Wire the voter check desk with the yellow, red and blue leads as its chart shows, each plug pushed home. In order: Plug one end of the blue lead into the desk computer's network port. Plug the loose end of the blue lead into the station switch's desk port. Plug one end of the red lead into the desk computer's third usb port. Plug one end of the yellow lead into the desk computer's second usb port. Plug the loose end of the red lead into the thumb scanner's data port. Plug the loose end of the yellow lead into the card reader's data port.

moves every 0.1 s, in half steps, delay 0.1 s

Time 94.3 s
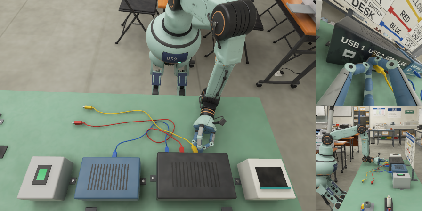C558 R551672302472510404404498528000t500503641i510501643m491503644e559581375

Rt500490506i500505504m501502503
Ri499504503
Ri497503502m503501501
Ri495502501m507499499
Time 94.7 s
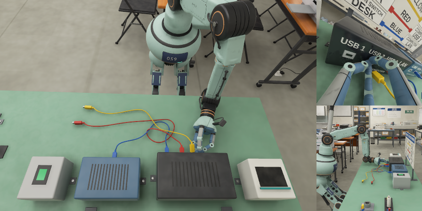C558 R551672302472510404404498528001t500498644i511501646m488504648e559581375

R500500500t500495502i494502501
Ri493502500m507498499
Rt500498501i495503499m505499498
Rt500505498i487499494m513495493
Rt500511494i480494488m521491487
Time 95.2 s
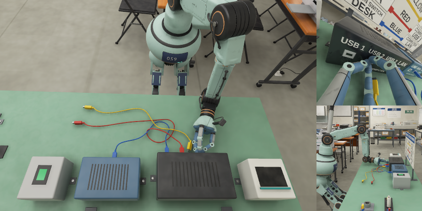C558 R551672302472510404404498528001t500496645i511500647m490503648e559581375

Rt500515491i474491483m526488481
R499500496t500521485i466486472m534482470
R500498492502500501500t500520485
Rt500519486
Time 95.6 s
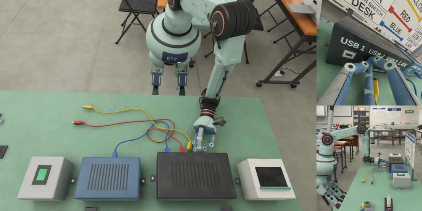C558 R551672302472510404404498528000t500500643i509501646m492504647e559581375

hold
R500500494500498500500
hold
hold
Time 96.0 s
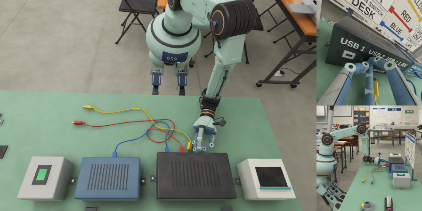C558 R551672302473511404404498527000t500501643i509501646m493505647e559580375

R498488514501508484500
R496476534502518465500
R491474543503524451500
R486474540502530438500
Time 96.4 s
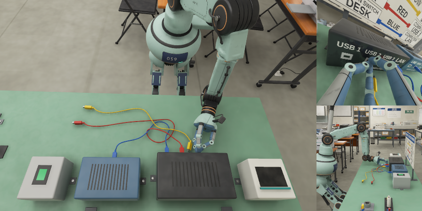C558 R551670305469515406406509533000t500501643i509500646m493505647e560575377

R480478531504534434500
R478482525504534432500t500517487i468486474m532481471
R478486518504534432500t500504495i480493485m519488483
R477488514504534432500t500477503i507508498m492504497
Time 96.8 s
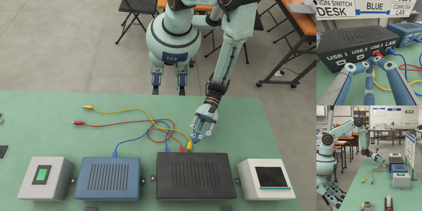C558 R547666312461532414426544550000t500501643i509500646m493505647e559560384

R478492512504534432500t500459504i526519501m473516500
R476494511504534432500i528520502m472518501
R478500510504532434500t500476501i522515502
R479508508504532434500
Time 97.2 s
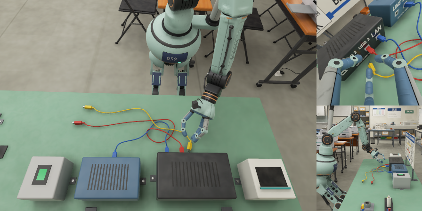C558 R541665315464557426477571566048t500466647i528514647m473515647e551548390

R484516505502526446500
R491520501501518463500
R496516501502510480500m499500500
hold
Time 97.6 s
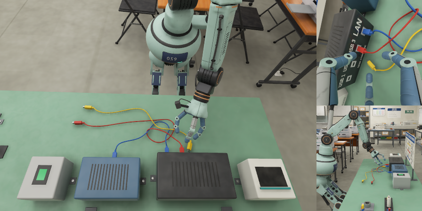C558 R538668317476571433520571568069t500458646i537521647m463521647e544544392

R500500500501500498500
hold
hold
hold
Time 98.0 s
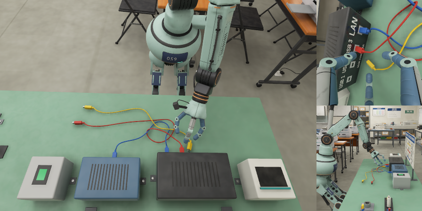C558 R538669317478572434523569568069t500457646i538521647m463521647e543544392

hold
R515512484500496500500t500512500i489494500m510494500
R532522470500492500500
R531528474t500512500i489494500m511494500
R521526486t500507500i493496500m507496500
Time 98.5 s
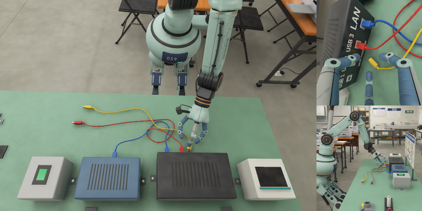C558 R542671314479572434521569569053t500466646i531517647m469517647e545547389

R509524492t500507498i491495497m509495497
R502524494t500504500i496498500m504498500
R499522498t500507498i490495497m509495497
R500514500t500514495i483490492m517490492
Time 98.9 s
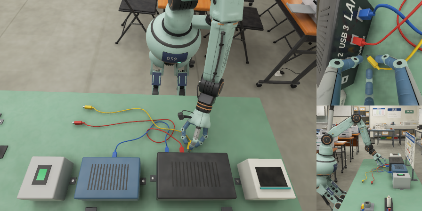C558 R544677311480572434521569569033t500475646i521512646m479512646e547552386

R504508499t500500501i499499500m501499500
R507504498t500504499i494497498m506497498
R507502496t500510496i486493493m514493493
R507500498t500517492i480489488m520489488
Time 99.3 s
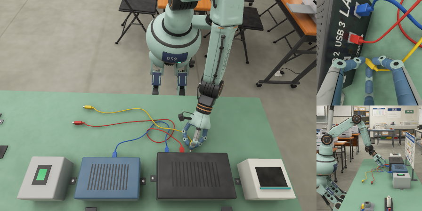C558 R545679311480572434521569569016t500482644i513507643m487507643e547554385

R502502499t500516492i479489486m522489486
Rt500513493i477490484m524489484
R500502500t500510495i478492486m522491486
Rt500508496i480493488m520492488
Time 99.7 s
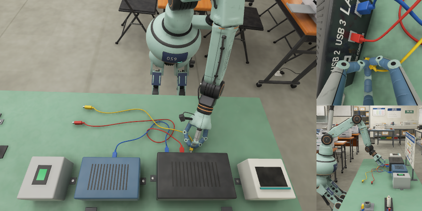C558 R546679311480572433521570569004t500493640i511501642m489502642e548554385

Rt500506498i482494490m518494490
Rt500505498i484495491m516495491
Rt500503499i486497493m514496493
Rt500501500i488498495m512498495
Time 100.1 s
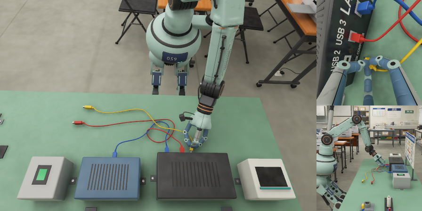C558 R546679311480572433521570569004t500493641i511501643m489502643e548554385

Rt500500501i490498496m510498496
Rt500497502i494500498m506500498
R500500500t500492504i501504501m499504501
Rt500488505i506507503m494507503
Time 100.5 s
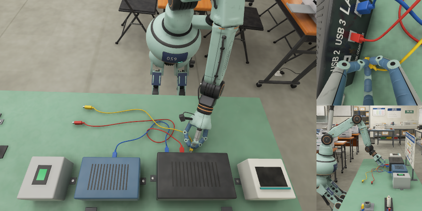C558 R546679311480572433521570569006t500491642i512502644m488503644e548554385

Rt500490504i507508503m494507503
Ri506507502m495506502
Rt500498500i502503501m498503501
hold
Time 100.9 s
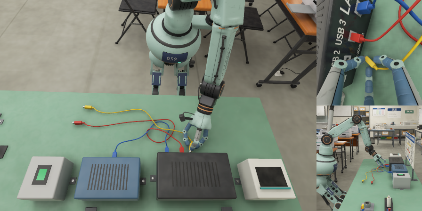C558 R546679311480572434521569569024t500480647i518510646m483509646e548554385

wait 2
R502502499t500502499i497499499m503499499
R505502497t500504499i495498498m504498498
R505502497m504498498
R502502499
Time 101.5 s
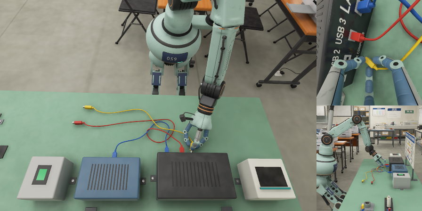C558 R547679310480572434521569569019t500482646i515509645m485508645e548554385

R502502501t500501500m502499500
Rt500501500i498499500
hold
Rm502499500
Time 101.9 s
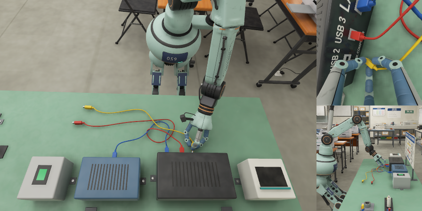C558 R547680310480572434521569569016t500484646i514508645m486508645e548555384

Rt500502499i498499499
Rm503499499
hold
Rt500501500
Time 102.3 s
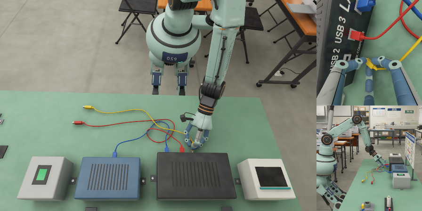C558 R547680310480572434521569569014t500485645i513507645m487507646e548555384

hold
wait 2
R501486504501496511500
R503470511504494526500
R505462518508490542500
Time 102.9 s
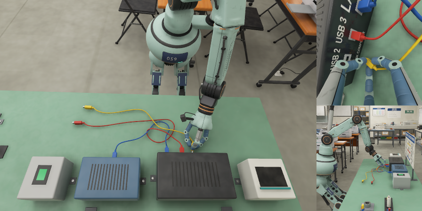C558 R547678311478571433518570569014t500485645i513507645m487507645e549554385

R506466521509486553500i498499499
R509472519510486557500
R509478519509486559500
R507482519509486559500
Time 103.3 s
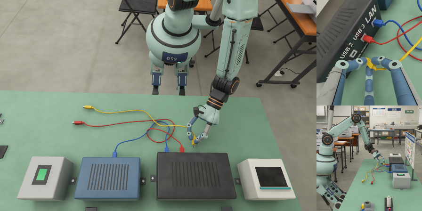C558 R548671315460564434485566573014t500485645i513507645m487507645e556552388

R507486517509486559500
R508490515509486559500
R508492515509486559500
R509494513509486559500
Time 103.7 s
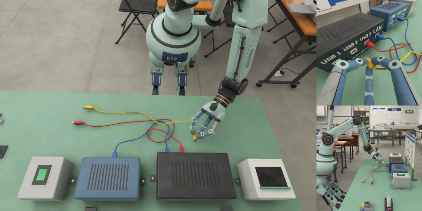C558 R549667318444549433455550574014t500485645i513507645m487507645e565558388

R507498511509484559500
R505506504509484559500
R505512497508486557500
R504518489506488548500
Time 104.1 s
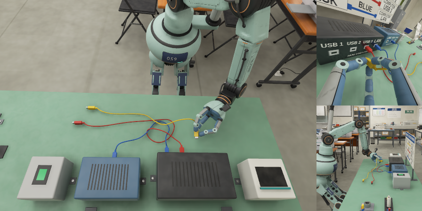C558 R550666321435523428429514569013t500485645i513507645m487507645e572569385

R503520484504490535500
R501514490503496518500
R499506496502498507500
hold
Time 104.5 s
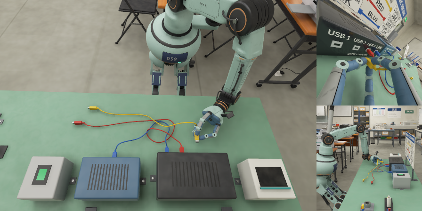C558 R551669318436508424424492564013t500485645i513507645m487507645e574580381

hold
hold
R498508479489494507500
R498516460483488516500
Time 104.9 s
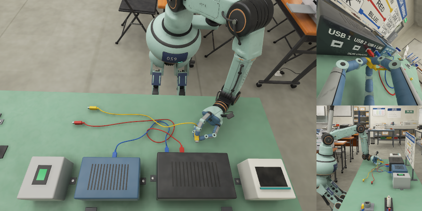C558 R551669318436508424423491563013t500485645i513507645m487507645e574580381

R497520461483486516500
R499514470486488512500
R498508480491492510500
R502502499502498501500
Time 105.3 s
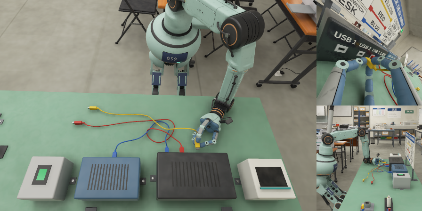C558 R550671312441494419420491559013t500485645i513507645m487507645e572590378

hold
R500502500500500500500
hold
hold
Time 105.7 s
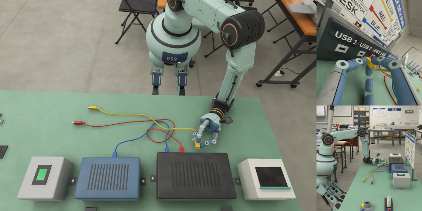C558 R551671311442495419419491558013t500485645i513507645m488507645e572590378

hold
hold
hold
R498504493505502497500
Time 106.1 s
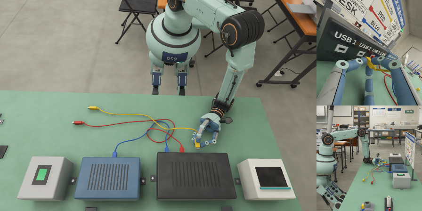C558 R551671311442495419419491558013t500485645i513506645m488507645e572590378

R497506489510502495500i498500500
R500502487510500495500
R499500491508500494500
R499500496
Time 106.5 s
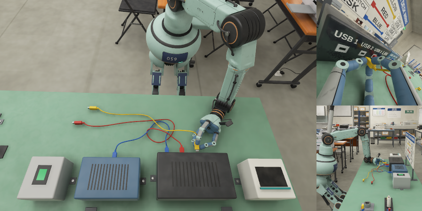C558 R550672309441500419420490559013t500485645i513507645m487507645e571588378

R499502498502500499500
R501502498502500499500
hold
hold
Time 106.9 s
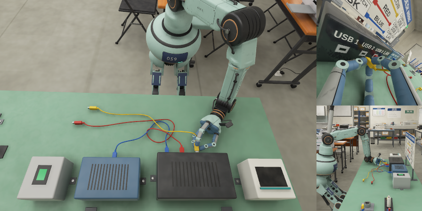C558 R550672309441504419419490558013t500485645i513507645m487507645e571587378

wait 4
R502496494498500501500
R504492489498498501500
R500496487
R495502488
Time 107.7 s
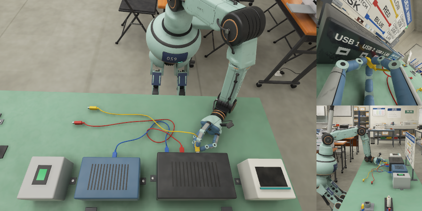C558 R551671307441503419419490558013t500485645i513507645m487507645e570587378

R494504492
R497504495
R499502498
hold
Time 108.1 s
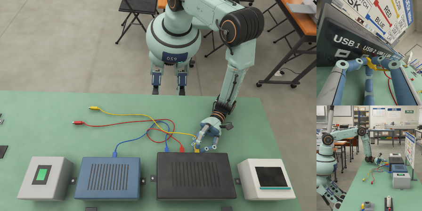C558 R550672305442503419419490558013t500485645i513507645m487507645e570587377

hold
hold
hold
R501500498501490498500
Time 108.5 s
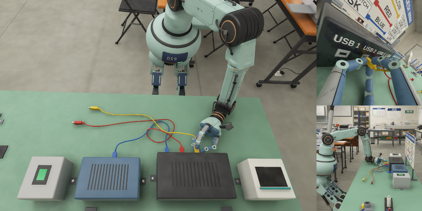C558 R550672305442503419419490558013t500485645i513507645m487507645e570587377

R501498498501478498500
R498498499501466498500
R498498501501458496500
R500500500500510500500
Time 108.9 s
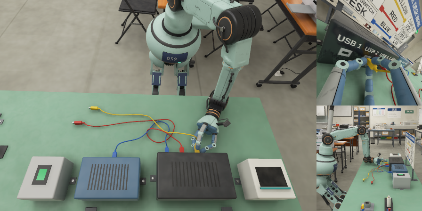C558 R550672305458504409409491541013t500486645i513507645m487507645e566585376

hold
hold
R500500500
hold
